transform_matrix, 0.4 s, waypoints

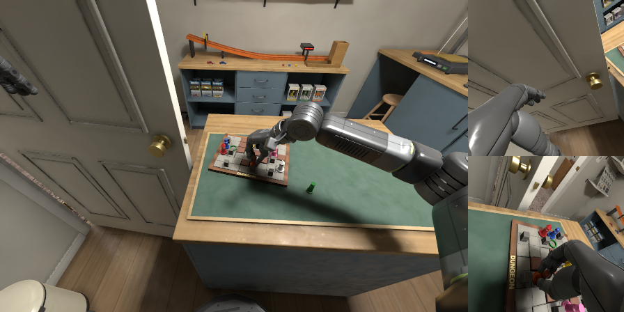R 518 -144 912, 0 3 -100, 80 60 2, 6, tips 15 37 125, 24 58 126, 5 57 125, -10 43 56, -22 42 51. L 427 324 1190, 0 0 -100, -100 0 0, 96, tips 15 12 123, 21 -106 124, 4 -106 125, -13 -107 122, -28 -104 102. Base. Camera 121 -11 1331, 71 -10 -70, -13 -99 1
right matrix: -0.605 0.796 0.002 0.518 0.796 0.605 0.034 -0.144 0.025 0.022 -0.999 0.912; gripper: 0.006; thumb: 0.015 0.037 0.125; index: 0.024 0.058 0.126; middle: 0.005 0.057 0.125; ring: -0.010 0.043 0.056; little: -0.022 0.042 0.051
left matrix: 0.001 -1.000 0.002 0.427 -1.000 -0.001 -0.002 0.324 0.002 -0.002 -1.000 1.190; gripper: 0.096; thumb: 0.015 0.012 0.123; index: 0.021 -0.106 0.124; middle: 0.004 -0.106 0.125; ring: -0.013 -0.107 0.122; little: -0.028 -0.104 0.102
base: 0.000 0.000 0.000

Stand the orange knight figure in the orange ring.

right matrix: -0.605 0.796 0.002 0.518 0.796 0.605 0.033 -0.143 0.025 0.022 -0.999 0.916; gripper: 0.011; thumb: 0.015 0.034 0.125; index: 0.024 0.062 0.126; middle: 0.005 0.061 0.126; little: -0.022 0.041 0.051
left matrix: 0.000 -1.000 -0.001 0.427 -1.000 0.000 0.001 0.323 -0.001 0.001 -1.000 1.190
base: 0.000 -0.001 0.000
